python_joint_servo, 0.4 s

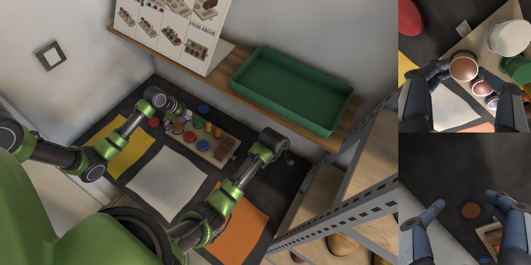R joints 6 23 84 -11 -68 -164, 668 -299 71, 0 0 -100, -93 36 0, 73, tips 0 -46 145, 12 45 146, -12 44 146. L joints -6 10 98 23 -76 144, 574 129 47, 0 0 -100, 74 -67 0, 44, tips 0 30 144, 12 -31 146, -12 -30 146. Torso joints 599. Base. Camera 131 -308 991, 43 30 -85, 59 -80 1
right.servo_j([0.099, 0.407, 1.462, -0.191, -1.192, -2.860])
right.gripper.move(0.073)
right.move_thumb(0.000, -0.046, 0.145)
right.move_index(0.012, 0.045, 0.146)
right.move_middle(-0.012, 0.044, 0.146)
left.servo_j([-0.100, 0.180, 1.714, 0.409, -1.320, 2.517])
left.gripper.move(0.044)
left.move_thumb(0.000, 0.030, 0.144)
left.move_index(0.012, -0.031, 0.146)
left.move_middle(-0.012, -0.030, 0.146)
torso.move(0.599)
base.move(0.000, 0.000, 0.000)

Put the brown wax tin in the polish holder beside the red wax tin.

right.gripper.move(0.074)
right.move_middle(-0.012, 0.045, 0.146)
left.servo_j([-0.099, 0.178, 1.706, 0.410, -1.311, 2.513])
left.gripper.move(0.030)
left.move_thumb(0.000, 0.015, 0.140)
left.move_index(0.012, -0.018, 0.143)
left.move_middle(-0.012, -0.016, 0.143)
